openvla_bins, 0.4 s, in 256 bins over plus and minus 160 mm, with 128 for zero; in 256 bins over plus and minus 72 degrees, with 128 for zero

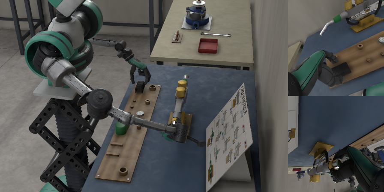R 135 119 1766, 15 -53 84, -46 71 53, 28, tips 17 26 124, 23 69 125, 6 69 125, -10 43 56, -22 42 51. L -24 -78 2234, 1 95 32, -99 -4 15, 52, tips 15 -13 124, 24 -80 125, 6 -80 125, -10 -40 66, -22 -40 59. Base. Camera 1969, -3 -85 -53

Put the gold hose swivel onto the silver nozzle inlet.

128 129 129 124 138 112 81 126 109 134 130 140 131 129 140 132 128 128 128 128 128 128 128 128 128 128 128 128 138 128 128 128 128 128 128 128 128 128 128 128 128 128 128 128 128 128 128
